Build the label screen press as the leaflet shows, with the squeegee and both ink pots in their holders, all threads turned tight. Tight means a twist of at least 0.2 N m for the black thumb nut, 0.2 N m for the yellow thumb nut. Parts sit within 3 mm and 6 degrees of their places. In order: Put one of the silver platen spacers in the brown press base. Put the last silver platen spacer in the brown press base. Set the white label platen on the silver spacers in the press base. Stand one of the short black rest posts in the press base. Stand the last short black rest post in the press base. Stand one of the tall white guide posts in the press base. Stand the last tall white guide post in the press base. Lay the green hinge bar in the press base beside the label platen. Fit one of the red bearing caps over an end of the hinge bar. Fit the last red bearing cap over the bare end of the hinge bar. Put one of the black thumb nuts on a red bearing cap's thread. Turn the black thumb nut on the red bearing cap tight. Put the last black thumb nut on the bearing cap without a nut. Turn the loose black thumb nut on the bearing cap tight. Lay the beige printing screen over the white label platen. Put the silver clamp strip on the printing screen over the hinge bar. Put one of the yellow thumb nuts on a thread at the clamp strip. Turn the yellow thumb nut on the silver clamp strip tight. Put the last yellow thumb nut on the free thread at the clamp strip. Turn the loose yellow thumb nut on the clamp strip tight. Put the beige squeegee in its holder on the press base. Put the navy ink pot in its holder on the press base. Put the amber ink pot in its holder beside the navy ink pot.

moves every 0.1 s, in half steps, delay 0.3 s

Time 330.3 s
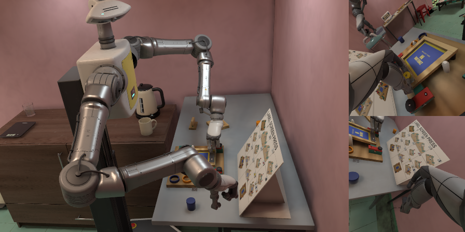C527 R518694449500600499577500564017t516527622i517575623m507547580r489543571e415632414 L523714563501600500534500594008t517466622i519431623m507453574r489457566e521608654

L494498501500594503500t501486495m500500497e509542435
L496498499502600501500t501486496m500499497r500499498
L498498499503600500500t501486496
L497498500502602501500t501486496r500498499e509510402
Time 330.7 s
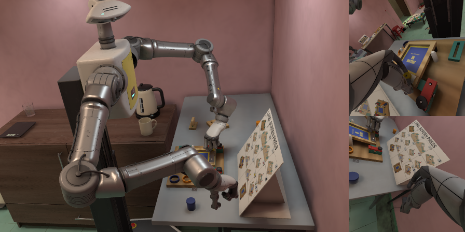C527 R518694449500600499577500564017t516527622i517575623m507547580r489543571e415632414 L522713563500600499575500566008t517466622i519431623m507453571r489455562e522612647

L496498502500602500500t501486495m500499499
L497498500501602498500t501486495e503498407
L497498500503602497500t501486495
L497498500503602497500t501486496e498488426
